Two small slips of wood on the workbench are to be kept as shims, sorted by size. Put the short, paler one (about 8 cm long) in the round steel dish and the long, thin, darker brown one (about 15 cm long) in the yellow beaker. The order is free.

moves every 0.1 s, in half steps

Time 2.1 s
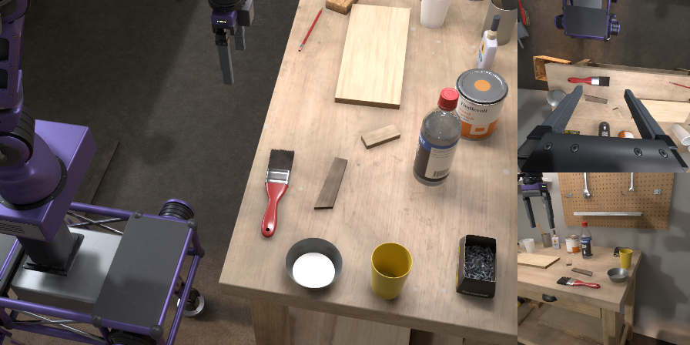C553 R477719479500600500522500598080e390662470

R500500500500500500471
R512508502501498498500
R530522506499494496500
R552538509500488494500
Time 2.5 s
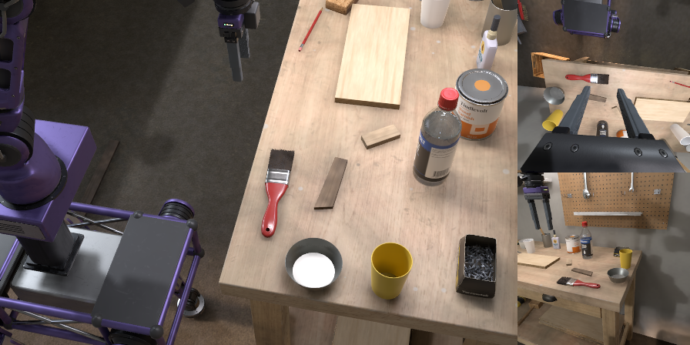C553 R482723480502600500519499598051e392663470

R568550512501484492500
R578558512501484490500
R582558513501484490500
R582558513499484489500
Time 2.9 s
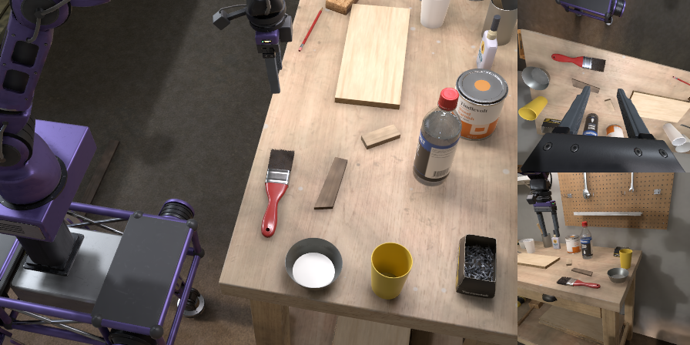C553 R499735482508600502507498600051e404668471

R580560514500482487500
R580558514502482488500
R580556512502484488500
R582560513500484487500
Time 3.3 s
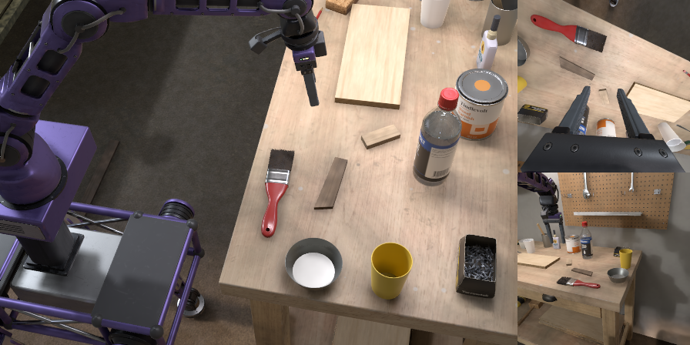C553 R514746485515599504495497600051e417677472

R580558514500482487500
R580558514501482490500
R582558515501482490500
R580560512500484487500
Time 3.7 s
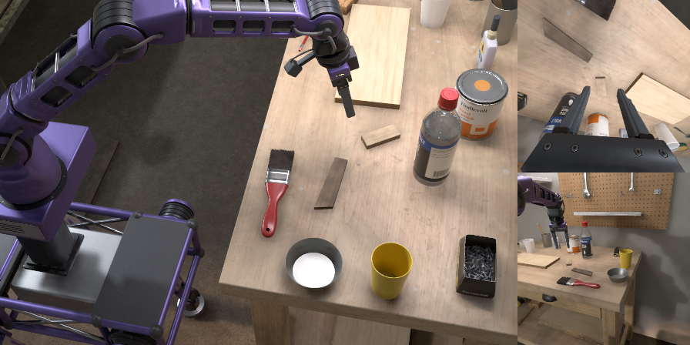C553 R532759488522597507481497598051e431691473

R576562513500484487500
R571568514502482488500
R564576511501482490500
R544570506501486490500
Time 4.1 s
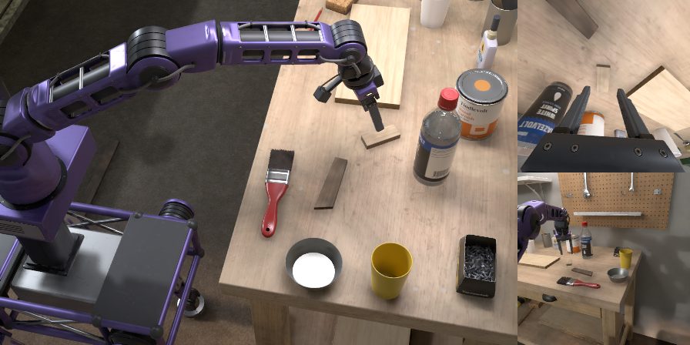C553 R549777491529595511467499594051e442708473

R524558504501490492500
R508534501500494494500
R504514501
R500500500
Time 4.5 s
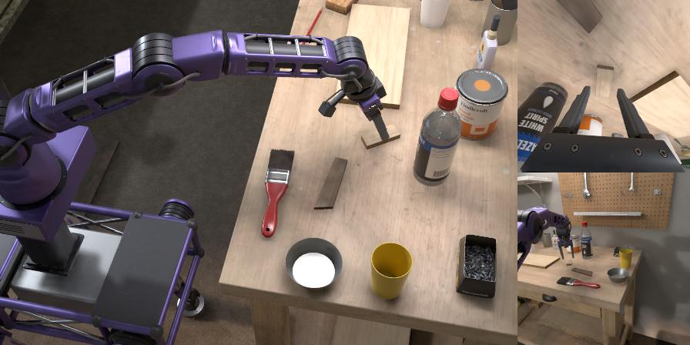C553 R551783492532594512464500593051e444712472

hold
R500500500
R502510501
R504522501
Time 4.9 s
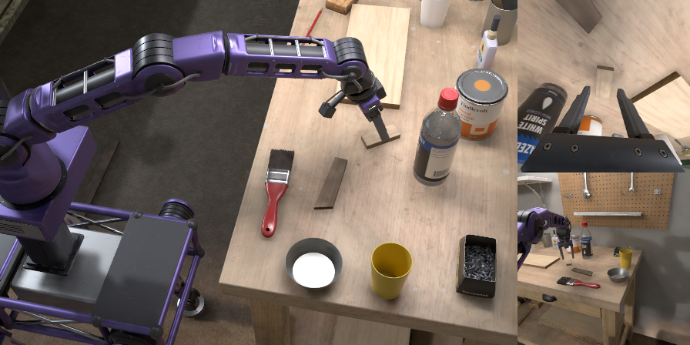C553 R551785492532594512464500593051e444712472

R506528502
R508528503
R506528502
R504522501
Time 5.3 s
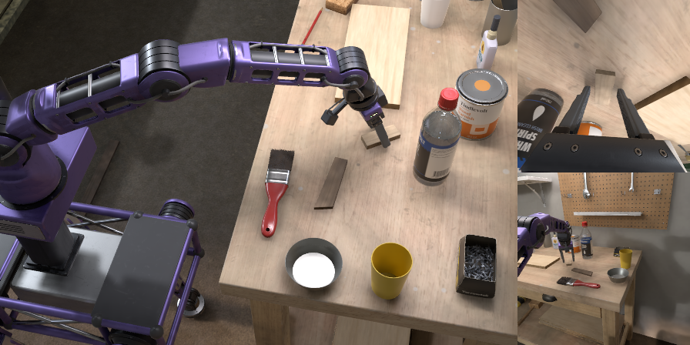C553 R552790492532594512464500593051e445716473

R500514500
R500506500
hold
R500500500500500500460
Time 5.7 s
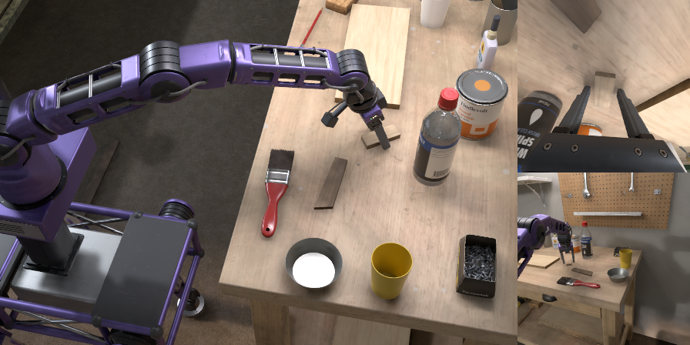C553 R552792492532594512464500593051e446717473

R500500500500500500460
R500500500500500500460
R500500500500500500467
hold
hold
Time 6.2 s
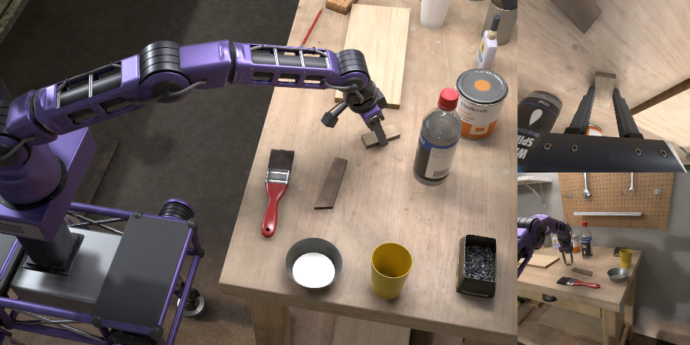C553 R552792492532594512464500593033e446717473

R499476497
R496450492
R486432472499498502500
R475434449499496504500
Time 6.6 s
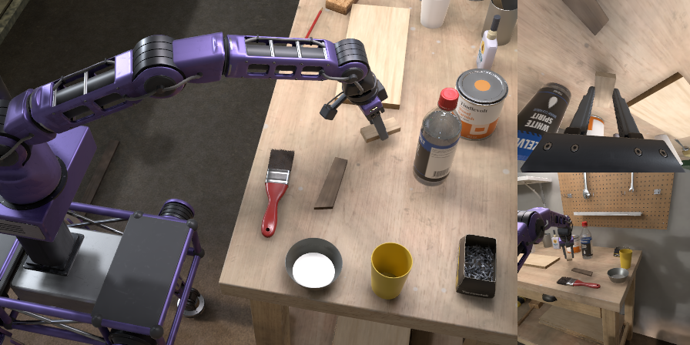C553 R550781488531594512463500593033e444712471

R463450428498490506500
R456472418496484507500
R452490410492482510500
R451496408492482510500
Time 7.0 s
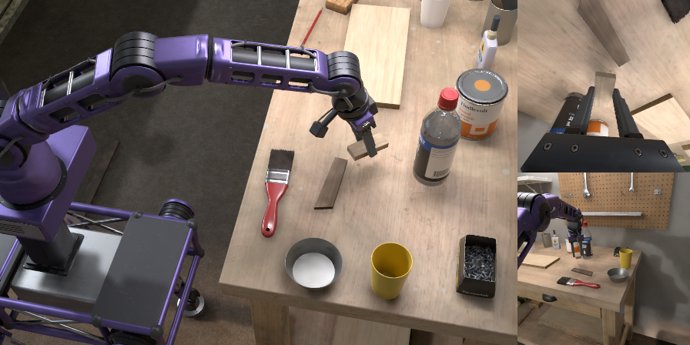C553 R541775470525596512452502588033e438701461

R453500408494482511500
R453502408494482511500
R453502408493482508500
R453500408493482508500
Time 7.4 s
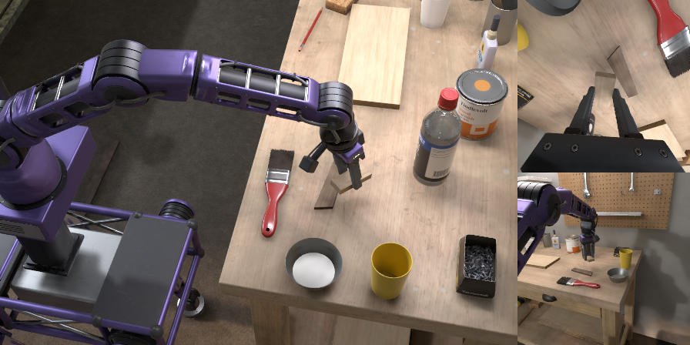C553 R532776452518598510442502581033e434696451

R453498408492482510500
R452502410492484510500
R452500410493484508500
R453500408495482509500
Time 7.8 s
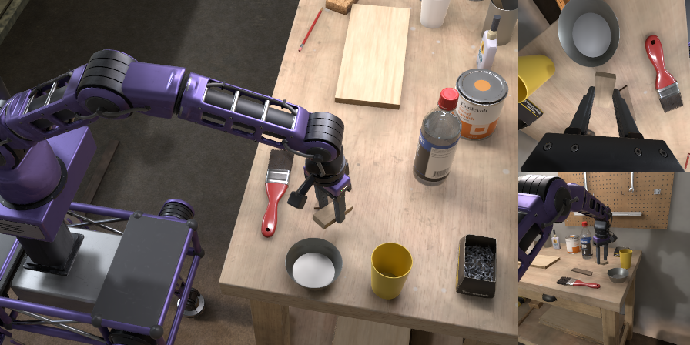C553 R521775432510599507432502573033e430694443

R455500409494482511500
R455500413492484510500
R463500428494488506500
R474500447496490505500
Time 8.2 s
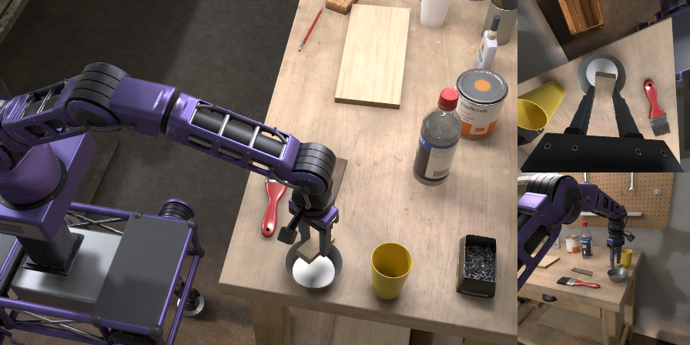C553 R511775412503600503423500564033e427694436

R486500474
hold
R500500500
hold
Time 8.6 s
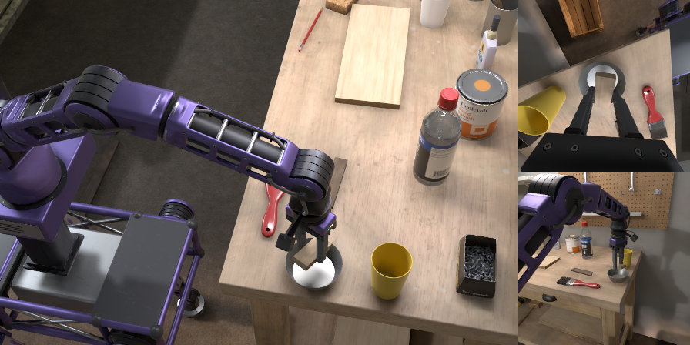C553 R510776410502600503422500562033e427694434

R500500500
hold
R501510498
R503528497
R504540495
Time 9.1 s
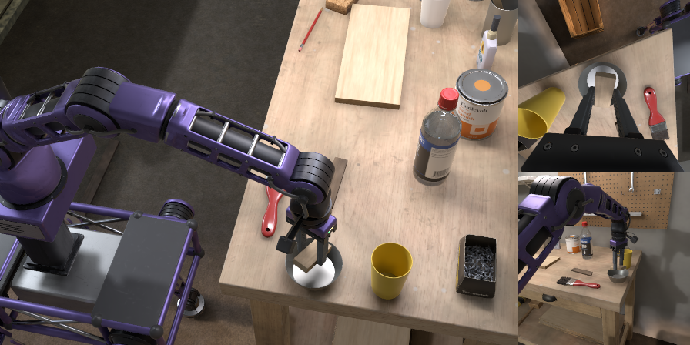C553 R511778409502600503422500562033e428695434

R501542496
R501536498
R500526500
R500518500500500500513
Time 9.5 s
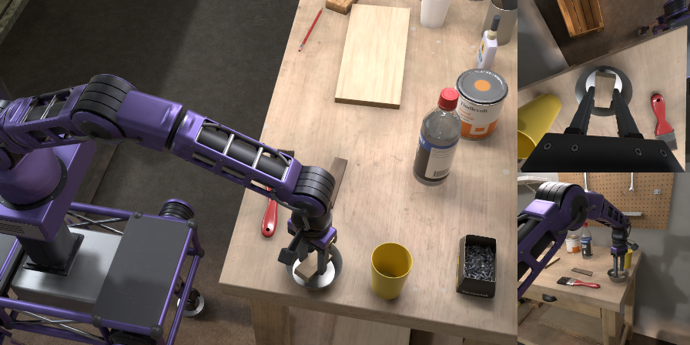C553 R511786409502600503422500563033e429698433

hold
R500502500
hold
hold
hold
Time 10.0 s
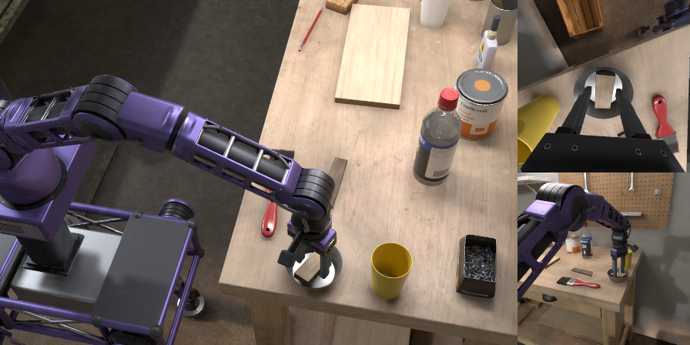C553 R511787409502600503422500563046e429698433

R501478503
R503454509500498500500
R508440532503492497500
R514440558506486496508
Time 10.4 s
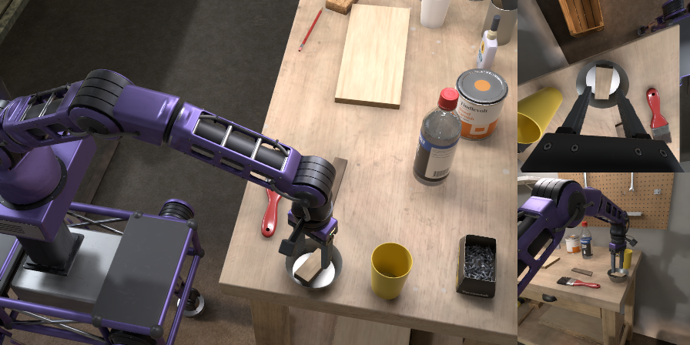C553 R511781411502600503421500561046e428695435

R517458580508482496500
R522480592508480496500
R522498596508480496500
R522508598508480496500
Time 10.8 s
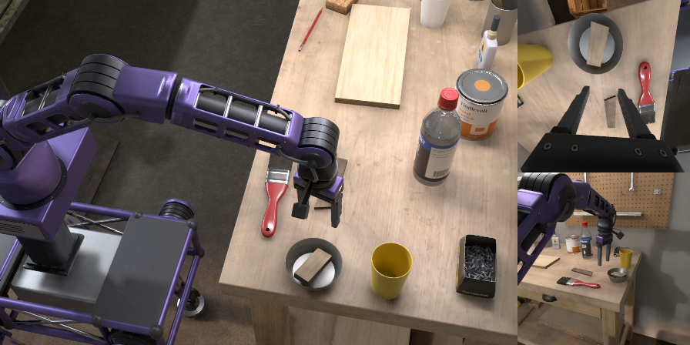C553 R515773428505599509413500550054e428692440

R522524592508482496500
R521538583508482496500
R512544553505486497500
R506544525503490497500
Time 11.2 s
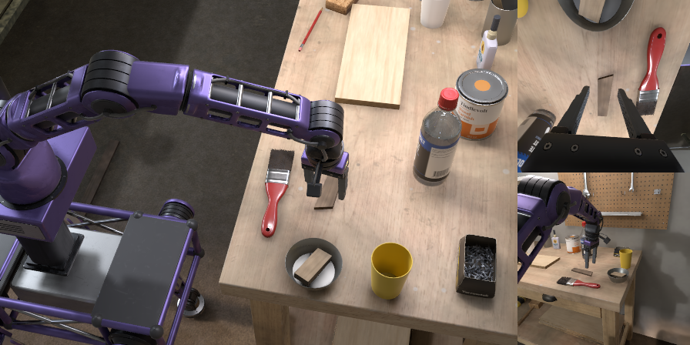C553 R520779447505599515407499537054e431695444

R503526505
R500510500
hold
hold
hold
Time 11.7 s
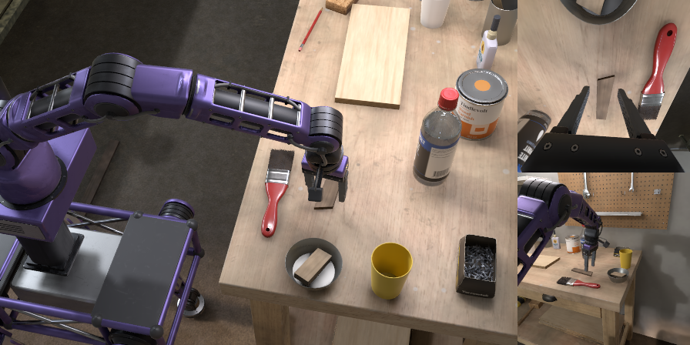C553 R520784449506599516406500535054e432696444

hold
R499520502
R499538504502498501500
R499540504
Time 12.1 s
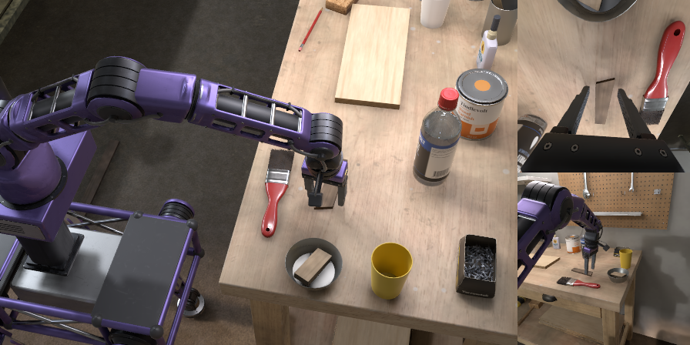C553 R520789449506598517406500534054e433697443

R499528502500500500500
R499516502
hold
hold
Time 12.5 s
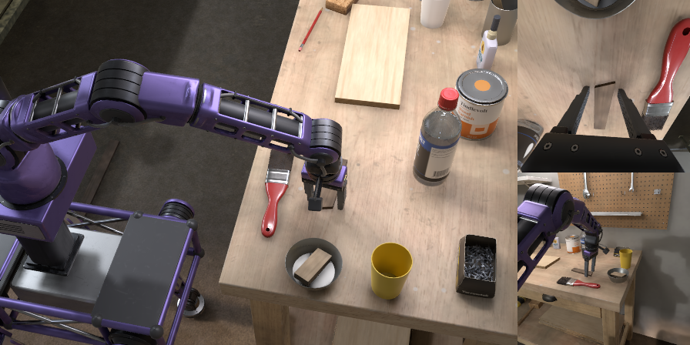C553 R520792450506598517406500534054e433699443

R500498500500500500460
R500498500500500500460
R500500500500500500460
R500500500500500500462
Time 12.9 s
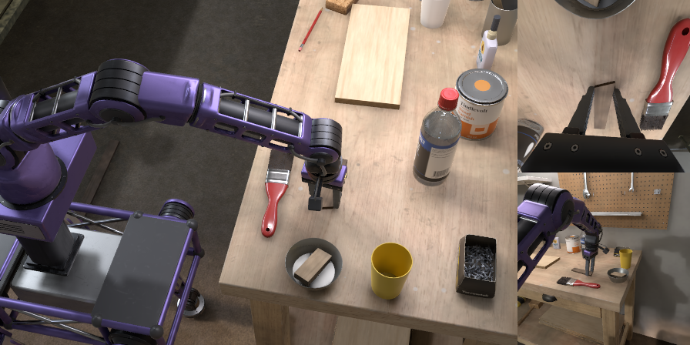C553 R520792450506598517406500534035e433699443

hold
hold
R500474500498498499500
R502446501492496499500
R502422501482490498500
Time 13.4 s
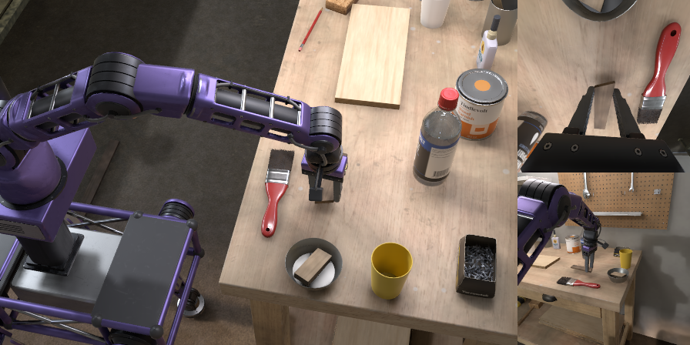C553 R520784450506599512405502532035e432696444

R500414500473486497500
R497410501469484498500
R501414498466482499500
R505418491465482499500
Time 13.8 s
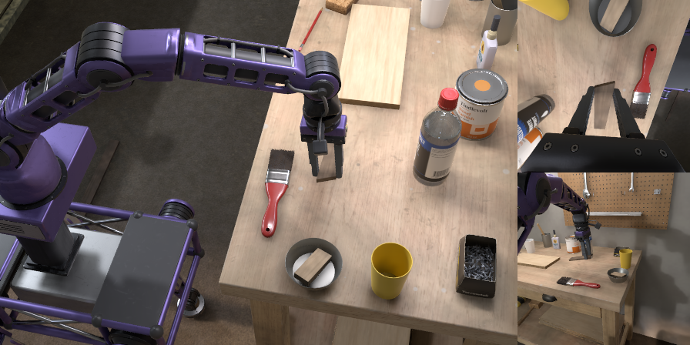C553 R520765449508599490402509518035e428689454

R508420484467482497500
R515426473467482497500
R522434461467482497500
R527444450467482497500
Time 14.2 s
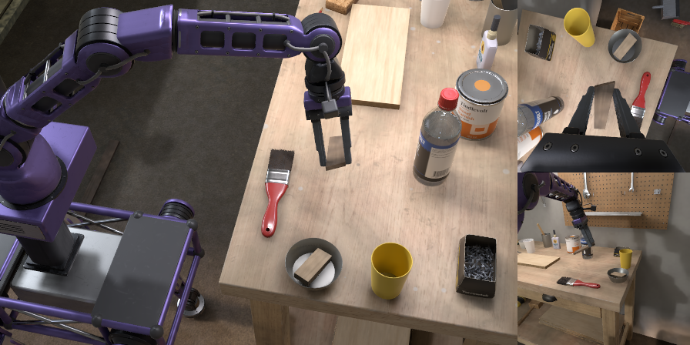C553 R524750442513594467401514501035e427687460

R529452438467482497500
R535464434465482497500
R538472431465482497500
R536474430467482497500
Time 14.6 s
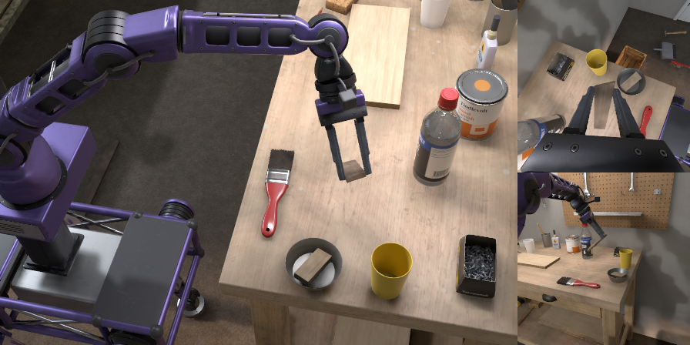C553 R531742428521582447402514484035e430689461

R536476432467480497500
R536474430465480497500
R538476431465482497500
R539476429468482495500
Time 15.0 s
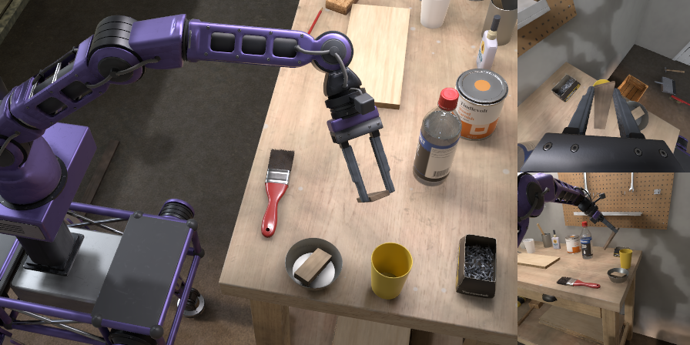C553 R540737412531566432406510467035e432692461

R536476430467482497500
R536480430467482497500
R536486432468482495500
R529502444473486497500
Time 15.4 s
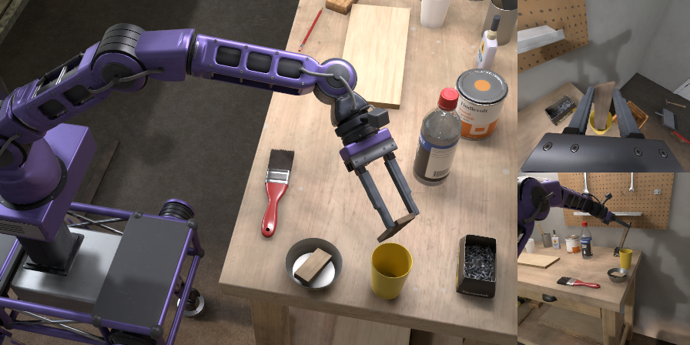C553 R547733397542548423411503454035e434694459

R519512462482490498500
R511512480490494499500
hold
R500502500
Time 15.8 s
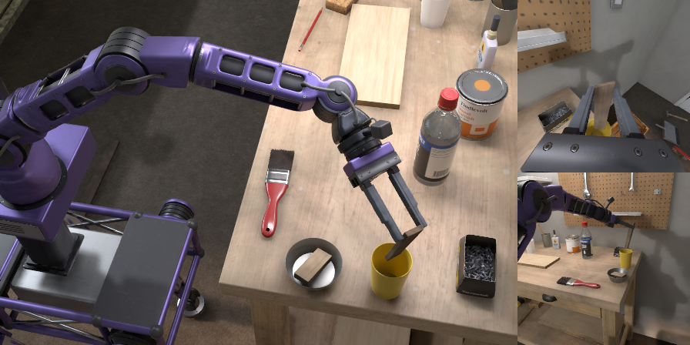C553 R549735394545542421413500450035e435696459

hold
hold
hold
R501518503
R500538506
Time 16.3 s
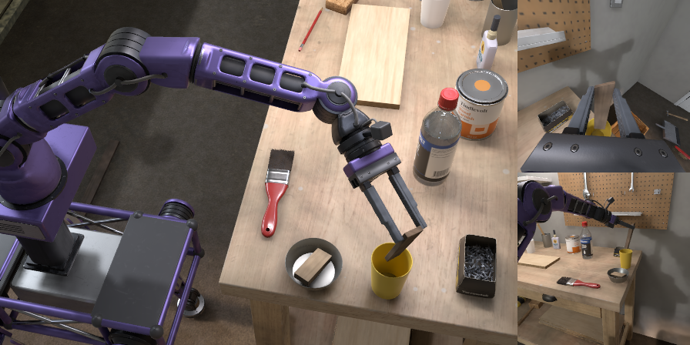C553 R549736394545543421413500450035e435696459

R499558508
R499566508
R498570506
R496570505
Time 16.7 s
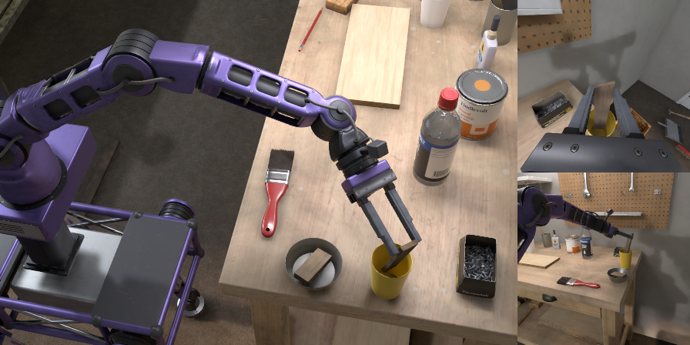C553 R549750395545542421413500450035e437700461

R496558505
R499546504
R499536504
R499524504
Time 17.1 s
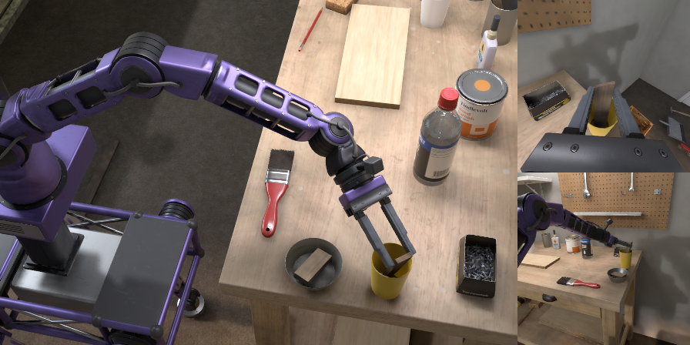C553 R549761396545542421413500451035e439703463

R499512502
hold
hold
hold
R500500500500500500524
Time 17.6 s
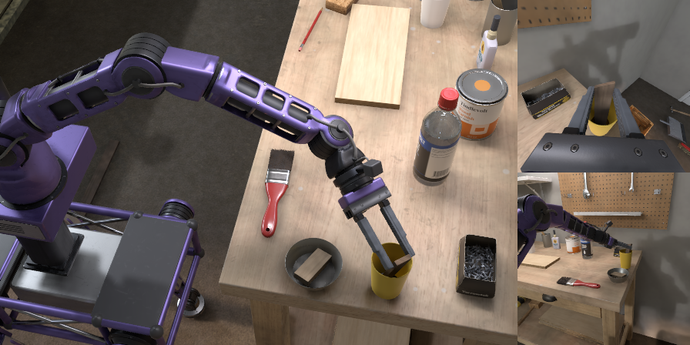C553 R549763396545542421413500451035e440704463

hold
hold
hold
hold
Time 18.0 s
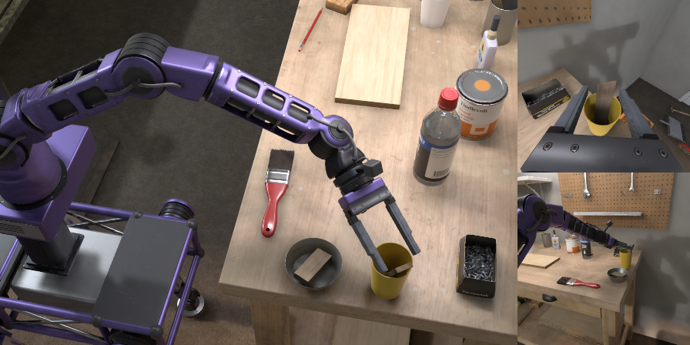C553 R549763396545542421413500451059e440704463

hold
R496494507500500500521
R487484521
R480470535
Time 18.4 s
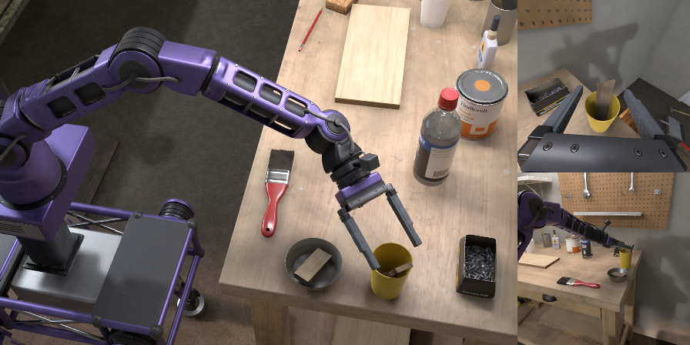C553 R547761398545542421413500450079e439701465

R474454546
R473440550
R474432546
R480438535
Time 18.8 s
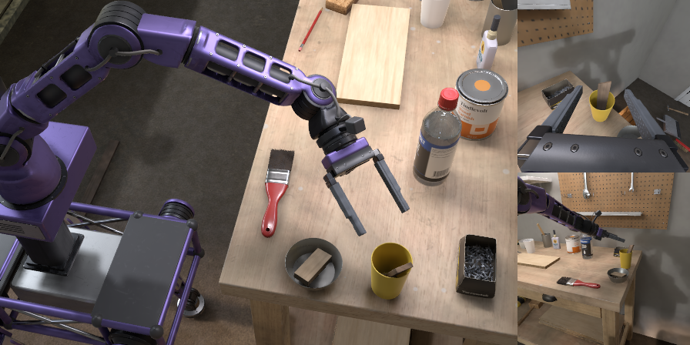C553 R541747409545542421413500450080e431691470

R485452525
R491470514
hold
hold
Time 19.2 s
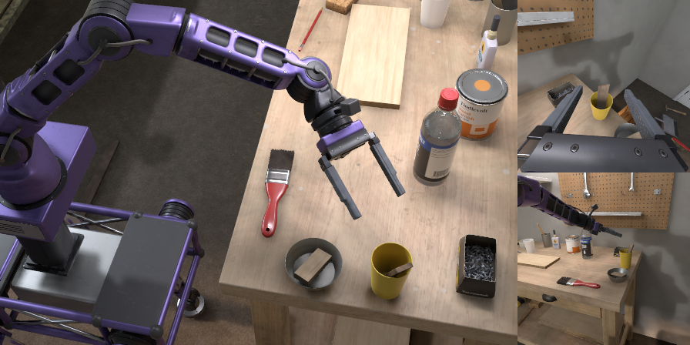C553 R539742412545543421413500450080e428687471

hold
hold
hold
hold
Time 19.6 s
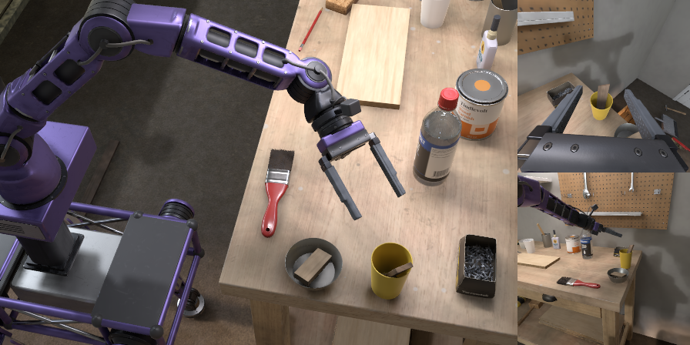C553 R539742412545542421413500450080e428687471

hold
hold
hold
hold
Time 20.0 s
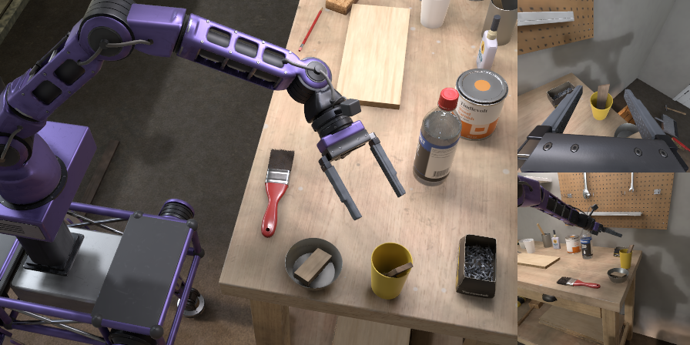C553 R540742412545542421413500450080e428687471

done
